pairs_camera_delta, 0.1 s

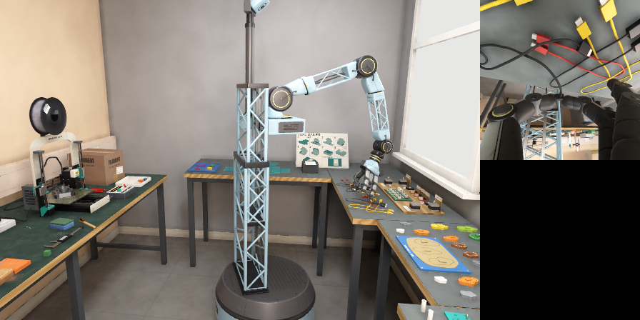R 684 159 1899, -51 86 1, 21 13 -97, 9, tips 0 -18 158, 30 95 176, 0 14 161, -30 99 175. Base. Camera 635, 0 -98 -21

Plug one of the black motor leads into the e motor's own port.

position x=+14 y=-2 z=-43 rotation rx=+4.3 ry=+5.6 rz=-10.8 grip=-9 thumb thumb_x=+0 thumb_y=+15 thumb_z=-9 index index_x=+0 index_y=+1 index_z=+0 middle middle_x=+0 middle_y=-25 middle_z=-16 ring ring_x=+0 ring_y=-1 ring_z=+1 | base forward=+0 left=+0 turn_left=+0.0
